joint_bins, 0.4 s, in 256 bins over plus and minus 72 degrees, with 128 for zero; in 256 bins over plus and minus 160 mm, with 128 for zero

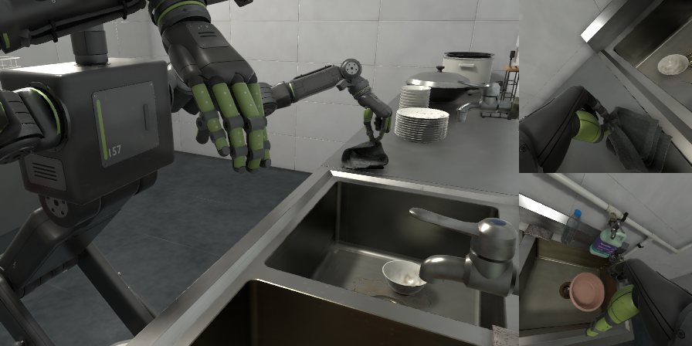R joints 124 46 -89 109 -97 104 -97, 460 -208 1109, 0 0 -100, 91 -42 0, 96, tips 15 -12 123, 21 106 124, 4 106 125, -13 107 122, -28 104 102. L joints 40 69 -4 53 76 -79 -39, 457 666 892, 0 1 -100, -99 10 0, 0, tips 15 -38 124, 16 -55 125, 6 -44 73, -10 -41 64, -22 -40 58. Torso joints 327. Camera 702 -600 1248, -43 83 -35, 89 45 -1

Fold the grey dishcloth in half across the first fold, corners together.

128 128 128 128 128 128 128 255 128 128 128 128 128 128 128 128 128 128 128 128 128 128 128 88 133 150 150 140 136 136 0 128 128 128 128 128 128 128 128 128 128 128 128 128 128 128 128
